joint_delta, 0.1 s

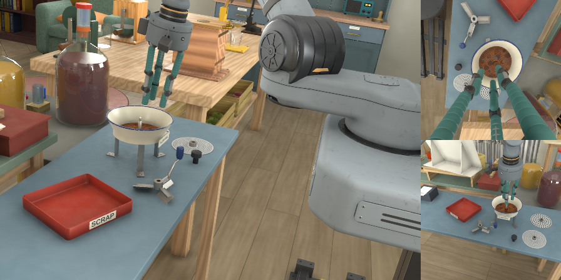R joints -1 45 43 88 -5 51 -32, 561 -285 177, 14 1 -99, 51 85 8, 34. Torso joints 681. Camera 168 738 550, 21 -90 -39, -95 -28 12

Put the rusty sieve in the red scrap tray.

R524415579381401592628500
